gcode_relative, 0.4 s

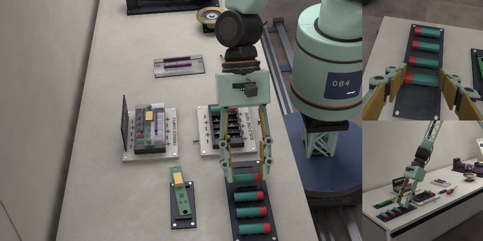R 661 -422 59, 55 0 -83, 0 -100 0, 69. Camera 1418 -556 933, -74 -1 -68, 4 100 -6

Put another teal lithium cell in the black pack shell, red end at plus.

G91 G1 X-34.7 Y-4.1 Z30.1 A-6.8 B2.2 C22.4 S59.6
